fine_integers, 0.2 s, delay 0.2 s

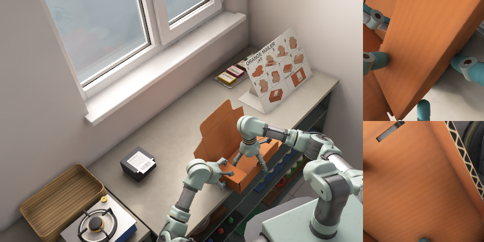R 556 -82 17, -5 -2 -100, -82 58 3, 142, tips 0 -83 146, 70 41 147, -70 41 146. L 541 79 52, 36 -49 -80, -92 -4 -39, 77, tips 0 43 146, 43 -28 146, -39 -23 146. Base. Camera -311 405 1291, 70 -17 -70, -35 -93 -13
55616,-8221,1660,14228,-27442,-53,14210,0,-8289,14636,7045,4091,14658,-7037,4116,14620,54092,7858,5160,19885,-21232,9747,7704,0,4304,14631,4281,-2770,14629,-3949,-2265,14608,0,0,0

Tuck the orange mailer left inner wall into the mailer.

55487,-8387,351,13843,-27208,-70,13250,0,-7649,14864,6890,4005,14714,-6732,3127,14922,53492,6827,4305,21036,-22641,6311,5702,0,3793,14532,2894,-1672,14513,-3176,-1838,14489,-7,-1,-1
